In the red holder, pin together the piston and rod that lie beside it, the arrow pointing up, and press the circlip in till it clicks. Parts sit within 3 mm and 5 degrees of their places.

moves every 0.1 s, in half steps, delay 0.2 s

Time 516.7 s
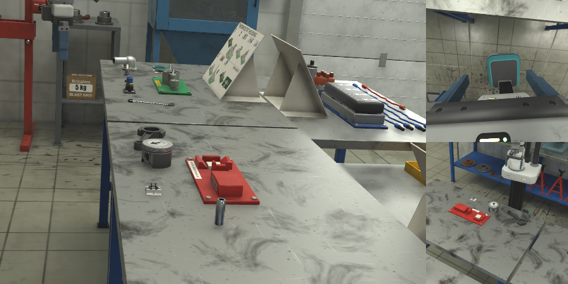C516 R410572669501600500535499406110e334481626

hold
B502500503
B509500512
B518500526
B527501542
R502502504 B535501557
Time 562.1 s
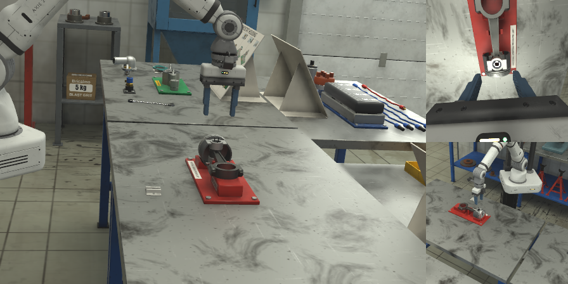C516 R514599673500600500402500481060e429501664

hold
hold
R500500500
hold
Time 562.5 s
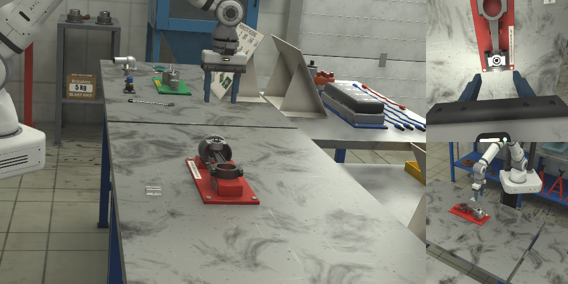C516 R514594673500600499402500481060e429500663

hold
hold
hold
hold
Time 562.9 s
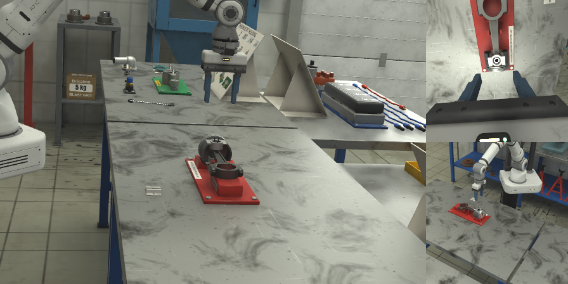C516 R514594673500600499402500482060e429500663

hold
hold
hold
hold
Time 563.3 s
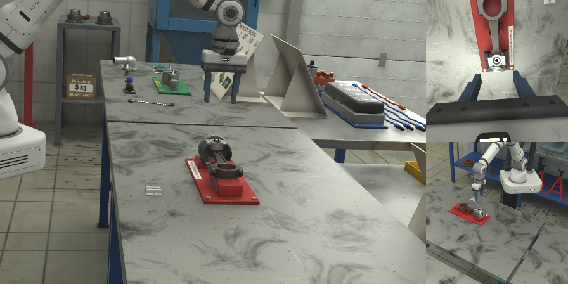C516 R514594673500600499402500482060e429500663

done
